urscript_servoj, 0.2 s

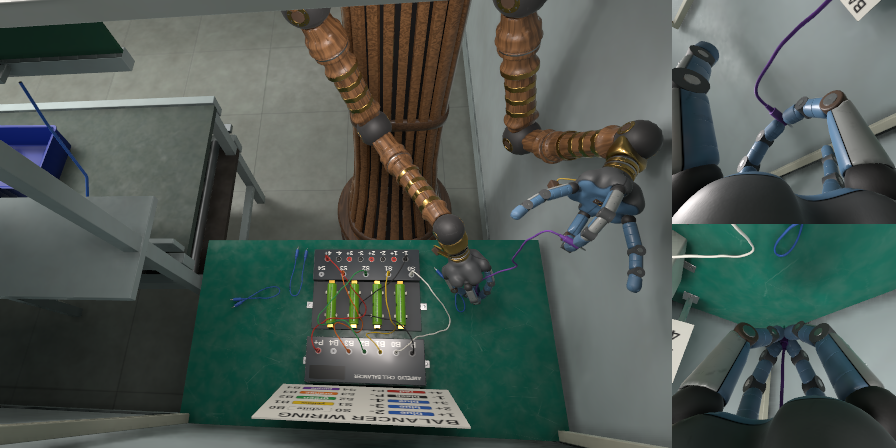R joints -78 18 49 90 -5 -68 -64, 628 222 192, 42 38 -82, -10 92 38, 6, tips 0 -12 178, 13 0 179, 0 13 178, -12 0 178. L joints 53 15 -24 134 71 -72 -23, 658 292 702, 82 -58 0, -5 -7 -100, 4, tips 0 12 161, 115 0 177, 0 -12 161, -116 0 177. Torso joints 623. Base. Camera 934 -63 1466, -39 -11 -92, -4 99 -10
servoj([-1.3635, 0.3118, 0.8579, 1.5695, -0.0824, -1.1789, -1.1161]) # right
rq_move(247) # right
set_thumb([0.000, -0.012, 0.178]) # right
set_index([0.013, 0.000, 0.179]) # right
set_middle([0.000, 0.013, 0.178]) # right
set_ring([-0.012, 0.000, 0.178]) # right
servoj([0.9235, 0.2645, -0.4125, 2.3380, 1.2444, -1.2609, -0.4049]) # left
rq_move(249) # left
set_thumb([0.000, 0.012, 0.161]) # left
set_index([0.115, 0.000, 0.177]) # left
set_middle([0.000, -0.012, 0.161]) # left
set_ring([-0.116, 0.000, 0.177]) # left
set_torso([0.623])
set_base([0.000, 0.000, 0.0000])

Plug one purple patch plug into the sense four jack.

servoj([-1.4003, 0.2767, 0.9013, 1.6239, -0.0795, -1.2172, -1.0867]) # right
rq_move(255) # right
set_thumb([0.000, 0.003, 0.168]) # right
set_index([-0.011, 0.000, 0.163]) # right
set_middle([0.000, -0.011, 0.163]) # right
set_ring([0.010, 0.000, 0.163]) # right
servoj([0.9026, 0.2490, -0.4319, 2.3215, 1.2358, -1.2694, -0.4042]) # left
rq_move(255) # left
set_thumb([0.000, 0.002, 0.153]) # left
set_middle([-0.001, 0.004, 0.148]) # left
set_base([0.000, 0.000, 0.0003])
